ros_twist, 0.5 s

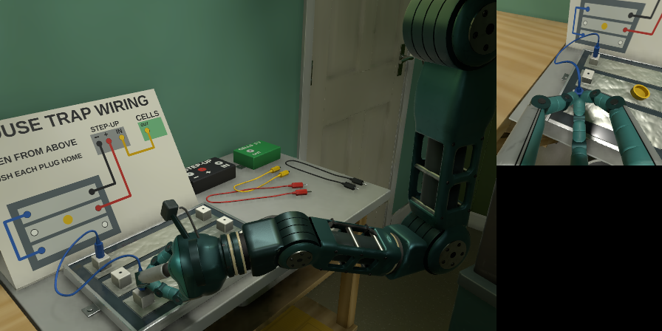R 257 394 70, 69 48 -54, 29 -87 -40, 0, tips 0 -10 151, 10 6 152, -1 0 146. Camera -305 535 510, 80 -46 -40, -50 -87 0

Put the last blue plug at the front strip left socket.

twist: {linear: {x: 0.004, y: 0.002, z: 0.013}, angular: {x: -0.14, y: 0.20, z: -0.01}}
gripper: {position: 0.027}
thumb: {thumb_x: 0.000, thumb_y: -0.067, thumb_z: 0.031}
index: {index_x: 0.078, index_y: 0.046, index_z: 0.048}
middle: {middle_x: -0.069, middle_y: 0.039, middle_z: 0.042}
